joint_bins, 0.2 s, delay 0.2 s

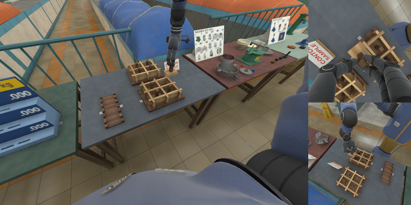R joints 128 33 -125 101 -73 29 -1, 777 -228 229, -2 0 -100, -89 46 2, 12, tips 0 -17 176, 15 19 178, -15 17 177. Torso joints 587. Base. Camera 132 -15 598, 63 -9 -77, -14 -99 0

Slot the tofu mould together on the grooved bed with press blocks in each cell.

123 127 129 131 132 122 133 0 128 128 128 128 128 128 128 128 128 128 128 128 128
